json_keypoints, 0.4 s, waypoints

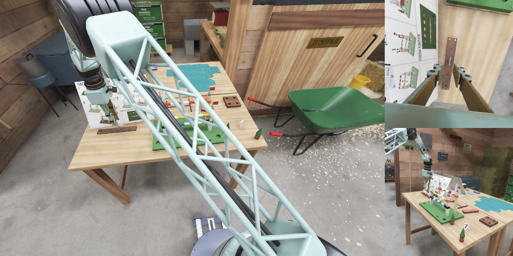R 692 716 100, 0 0 -100, -99 -17 0, 30. Base. Camera 58 213 754, 66 2 -75, 4 -100 0
{"arm": {"points": [692.7, 715.7, 220.2, 717.3, 719.9, 100.1, 667.6, 711.3, 100.2]}, "base": [0.0, 0.0, 0.000]}

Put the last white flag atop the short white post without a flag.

{"arm": {"points": [691.5, 715.0, 155.1, 716.3, 719.5, 35.1, 666.6, 711.0, 35.1]}, "base": [0.0, -0.1, 0.000]}
